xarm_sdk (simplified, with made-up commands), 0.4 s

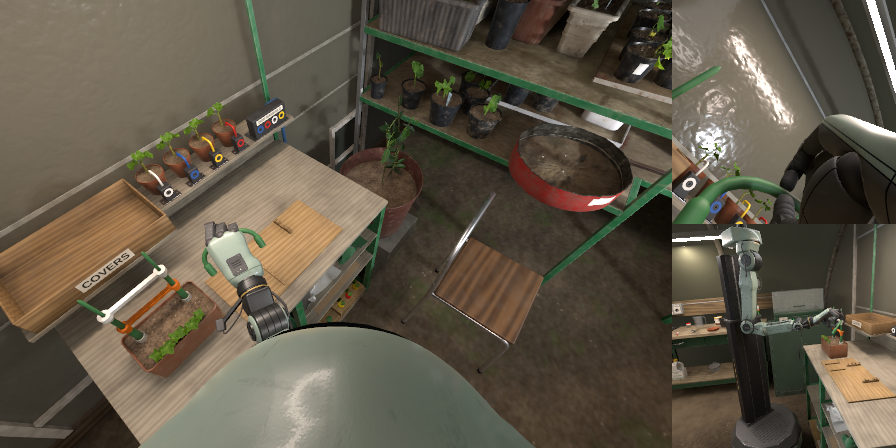R 531 288 284, 82 38 -43, 32 32 89, 0, tips 22 43 128, 25 66 130, 8 52 79, -13 46 71. Base. Camera 103 1 929, 58 1 -81, 1 -100 0
arm.set_servo_cartesian([531.0, 288.3, 284.1, 115.6, 8.2, 118.9])
arm.set_gripper_position(0)
arm.move_thumb(22.0, 42.5, 128.0)
arm.move_index(24.8, 66.4, 130.3)
arm.move_middle(7.9, 52.1, 78.7)
arm.move_ring(-13.1, 45.6, 70.8)
base.move(0.0, 0.0, 0.0)

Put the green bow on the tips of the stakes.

arm.set_servo_cartesian([486.6, 334.0, 343.4, 102.1, 1.7, 124.5])
arm.set_gripper_position(2)
arm.move_thumb(23.4, 51.9, 123.4)
arm.move_index(26.2, 57.0, 124.8)
arm.move_middle(7.8, 52.2, 79.3)
arm.move_ring(-13.2, 45.5, 70.8)
